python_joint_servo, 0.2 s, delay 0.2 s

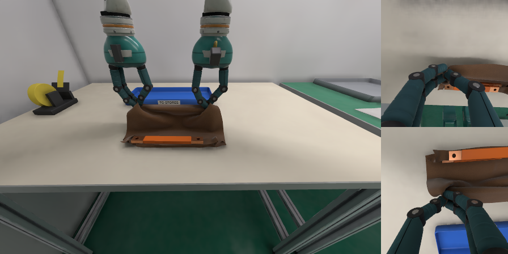R joints 97 37 -80 81 89 -81 -25, 525 -48 87, 2 0 -100, 2 100 0, 0, tips 0 -4 146, 12 7 147, -12 7 148. L joints 87 49 -69 87 -96 88 -34, 529 151 87, 1 2 -100, -1 -100 -2, 0, tips 0 8 146, 12 -3 147, -12 -3 147. Torso joints 461. Base. Head 0 34. Camera 195 0 226, 83 0 -56, 0 -100 0
right.servo_j([1.692, 0.642, -1.392, 1.405, 1.561, -1.421, -0.436])
right.gripper.move(0.000)
right.move_thumb(0.000, -0.004, 0.146)
right.move_index(0.012, 0.007, 0.147)
right.move_middle(-0.012, 0.007, 0.148)
left.servo_j([1.518, 0.853, -1.208, 1.521, -1.679, 1.528, -0.601])
left.gripper.move(0.000)
left.move_thumb(0.000, 0.008, 0.146)
left.move_index(0.012, -0.003, 0.147)
left.move_middle(-0.012, -0.003, 0.147)
torso.move(0.461)
base.move(0.000, 0.000, 0.000)
head.move(0.001, 0.600)

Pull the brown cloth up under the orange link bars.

right.servo_j([1.688, 0.743, -1.378, 1.755, 1.546, -1.439, -0.184])
right.move_thumb(0.000, 0.019, 0.132)
right.move_index(0.012, -0.012, 0.138)
right.move_middle(-0.012, -0.013, 0.138)
left.servo_j([1.479, 0.984, -1.183, 1.876, -1.671, 1.549, -0.380])
left.move_thumb(0.000, -0.015, 0.133)
left.move_index(0.012, 0.015, 0.137)
left.move_middle(-0.012, 0.015, 0.137)
